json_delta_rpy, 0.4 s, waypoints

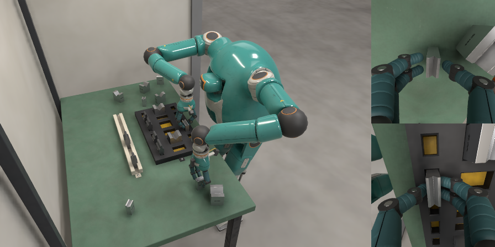R 286 22 54, 4 1 -100, 100 -1 4, 13, tips 0 -15 144, 12 16 146, -12 16 146. L 365 374 50, -1 1 -100, -13 99 1, 29, tips 0 23 145, 12 -23 146, -12 -23 146. Base. Camera 689 1041 926, -29 -73 -62, -93 37 -1

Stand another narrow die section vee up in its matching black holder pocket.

{"right": {"position": {"x": 0.0, "y": 0.0, "z": -1.1}, "rotation": {"roll": -0.1, "pitch": 0.1, "yaw": 0.0}, "grip": 0.00, "thumb": {"thumb_x": 0.0, "thumb_y": 8.0, "thumb_z": -3.0}, "index": {"index_x": 0.0, "index_y": -7.0, "index_z": -2.0}, "middle": {"middle_x": 0.0, "middle_y": -7.0, "middle_z": -2.0}}, "left": {"position": {"x": -0.1, "y": 0.1, "z": -0.3}, "grip": 0.00, "thumb": {"thumb_x": 0.0, "thumb_y": -24.9, "thumb_z": -9.5}, "index": {"index_x": 0.0, "index_y": 19.6, "index_z": -6.2}, "middle": {"middle_x": 0.0, "middle_y": 20.3, "middle_z": -6.1}}, "base": {"forward": -0.1, "left": 0.1, "turn_left": 0.0}}
